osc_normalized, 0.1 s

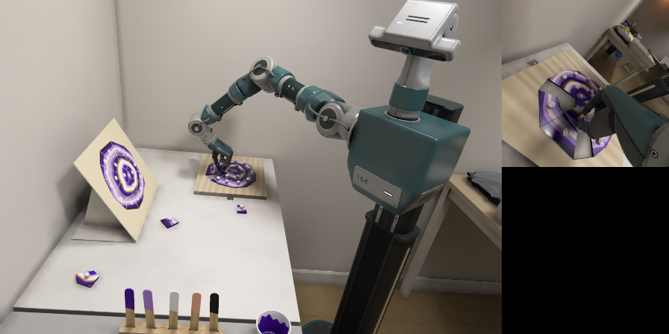R 123 -646 841, 0 0 -100, -90 44 0, 1, tips 15 35 124, 16 58 125, 7 45 63, -10 43 56, -22 42 51. Base. Camera 805 391 1512, -55 -69 -47, -81 58 10

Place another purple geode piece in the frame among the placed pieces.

[0.001, 0.001, -0.011, 0.000, 0.000, 0.000, 1.00, 0.000, 0.000, 0.000, 0.000, 0.000, 0.000, 0.000, 0.000, 0.000, 0.000, 0.000, 0.000, 0.000, 0.000, 0.000, 0.000, 0.000, 0.000]
